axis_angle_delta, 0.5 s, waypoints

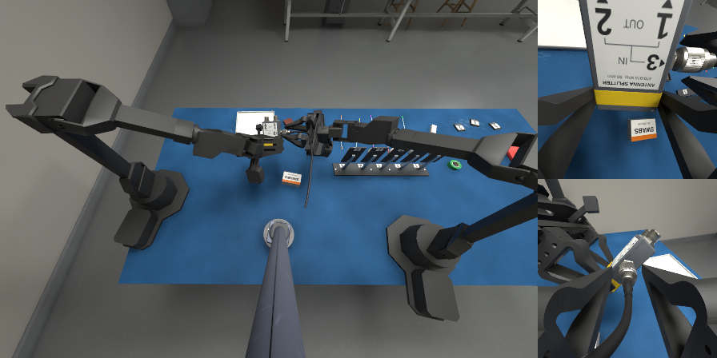R 304 34 180, 9 93 -35, 99 -7 8, 33. L 278 77 135, 61 -32 -72, -7 -93 36, 60. Camera -99 12 647, 43 9 -90, 20 -98 0

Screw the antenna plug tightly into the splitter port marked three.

right position: 0.0 0.2 0.2; rotation: -0.09 -0.93 0.35 31.5; gripper: 3.3
left position: 0.0 -0.1 0.0; rotation: -0.35 -0.58 0.74 0.3; gripper: 5.5
